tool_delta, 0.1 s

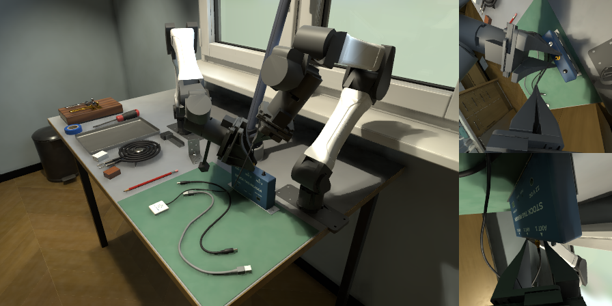R 54 409 660, 90 37 -24, 26 0 97, 28. L 58 314 619, -51 86 3, 85 51 -12, 0. Camera 513, 0 49 87, 100 1 0

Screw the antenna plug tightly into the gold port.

R497498501486498494500 L500500500500500500500
